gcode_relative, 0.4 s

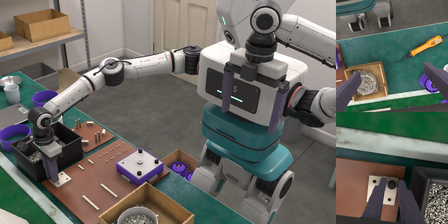R 604 -420 36, 0 -1 -100, 2 -100 1, 24. L 322 169 448, 0 0 -100, 0 100 0, 128. Base. Camera 997 519 928, -61 -57 -54, -69 72 3

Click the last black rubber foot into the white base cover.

T1 G91 G1 X0.0 Y0.0 Z0.0 A0.0 B0.0 C0.0 S0.5
